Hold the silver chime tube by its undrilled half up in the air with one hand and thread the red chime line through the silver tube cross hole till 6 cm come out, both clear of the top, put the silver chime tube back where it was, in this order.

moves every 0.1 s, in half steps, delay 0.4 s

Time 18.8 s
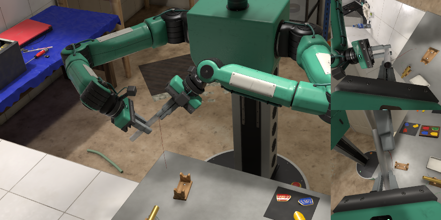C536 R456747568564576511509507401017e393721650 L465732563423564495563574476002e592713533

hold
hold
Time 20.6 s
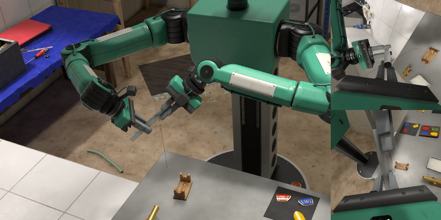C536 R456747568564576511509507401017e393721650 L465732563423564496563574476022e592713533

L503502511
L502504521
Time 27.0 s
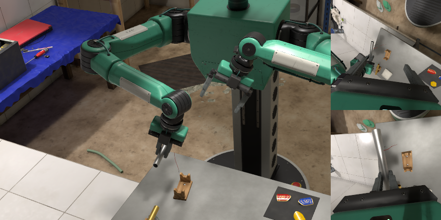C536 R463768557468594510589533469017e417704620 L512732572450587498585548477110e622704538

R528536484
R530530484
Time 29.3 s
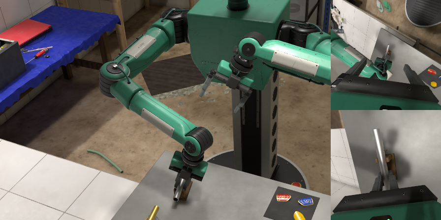C536 R475795548467594510589535471017e430720608 L511732573450587499585548477110e621704538

R501500503500500500510
R501498503500500500508
R502496501500502500519
R504484501
R508474500498500499500
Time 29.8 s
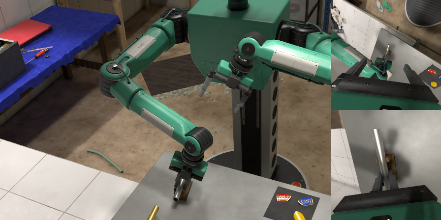C536 R475795548467594510589535471017e430720608 L511732573450587499585548477110e621704538

R510458501
R509446505499500497516
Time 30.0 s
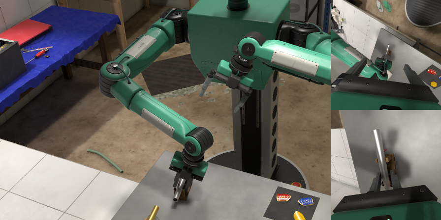C536 R475795548467594510589535471026e430720608 L511732573450587499585548477110e621704538

R500436513498500493500
R489428522496500486526
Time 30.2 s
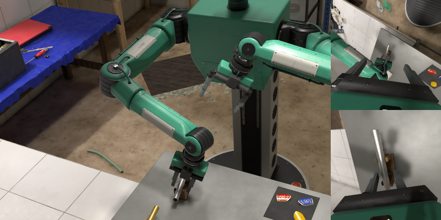C536 R475794548467594511589535471042e430720608 L511732572450587499585548477110e621704538

R475422532495500482500
R467422540494500479530
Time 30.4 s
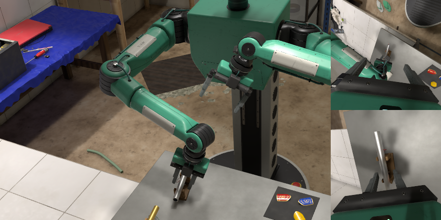C536 R476790548467594510589534471042e430718607 L511732573450587499585548477110e621704538

R465430539496500480500
R469440534495500482500
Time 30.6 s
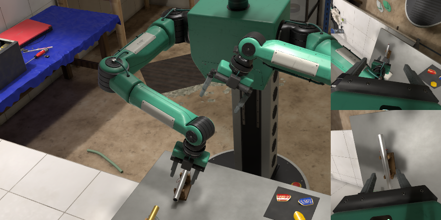C536 R477784549469595509590532471058e429714609 L511732572450587499585548477110e621704538

R478454525496500486500
R486472517499500491500
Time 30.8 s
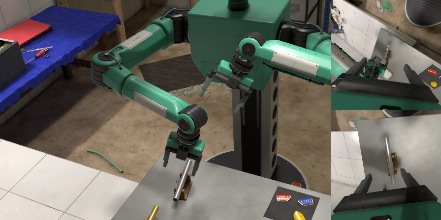C536 R474774553477597506592524470095e419709617 L511732573450587499585548477110e621704538

R495486509
hold
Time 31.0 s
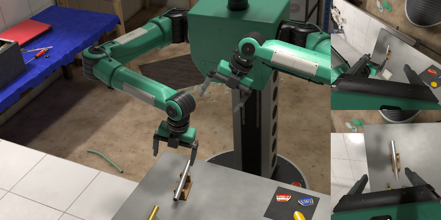C536 R470767557484599504594516470109e413708623 L511732573450587499585548477110e621704538

hold
hold
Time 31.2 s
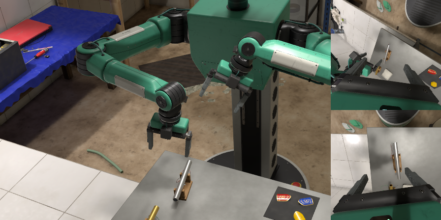C536 R468763559488599503594512469109e411707625 L511732573450587499585548477110e621704538

hold
hold
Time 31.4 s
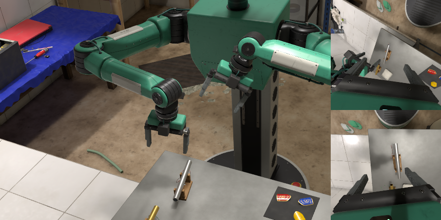C536 R468761560490599503595511469109e410707626 L511732573450587499585548477110e621704538

R497500503
hold
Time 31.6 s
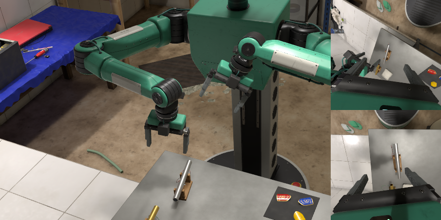C536 R468762560490599503595511469109e410707626 L511732573450587499585548477110e621704538

hold
hold
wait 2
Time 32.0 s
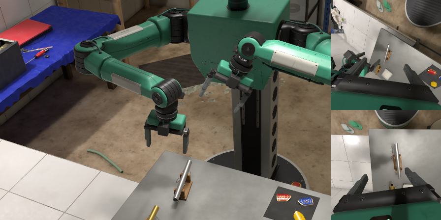C536 R467762560490599503595511469109e410707626 L511732573450587499585548477110e621704538

hold
hold
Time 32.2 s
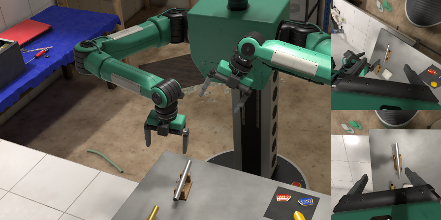C536 R467762560490599503595511469109e409707626 L511732573450587499585548477110e621704538

hold
hold
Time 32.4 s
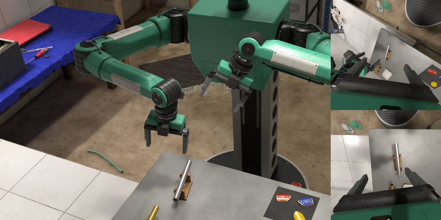C536 R467762560490599503595511469109e409707626 L511732573450587499585548477110e621704538

hold
hold
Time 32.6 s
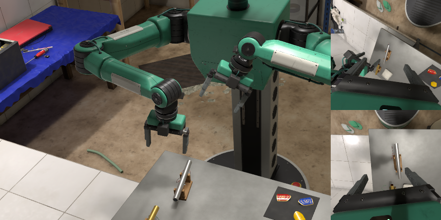C536 R467762560490599503595511469109e409707626 L511732573450587499585548477110e621704538

hold
hold
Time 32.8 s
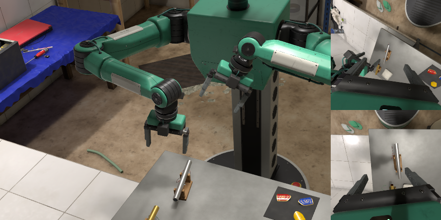C536 R467762560490599503595511469109e409707626 L511732573450587499585548477110e621704538

done
